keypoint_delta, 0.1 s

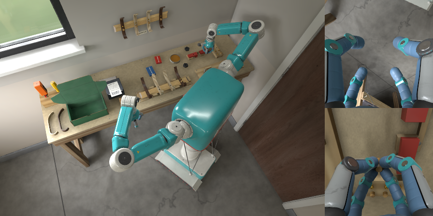R 366 1279 1215, 0 100 1, 37 -1 93, 8, tips 0 -10 123, 10 0 122, 0 11 122, -11 0 122. L -154 1158 551, 0 100 0, 90 0 44, 56, tips 0 34 123, 35 0 123, 0 -35 123, -34 0 123. Base. Camera 1363, 1 88 48, 100 -1 0

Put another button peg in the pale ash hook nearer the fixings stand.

R455500456502500506496501491t500512493i484500491m500483490r516500491 L500500500496500498504500502t500500500i501500500m500500500r500500500 B500500500
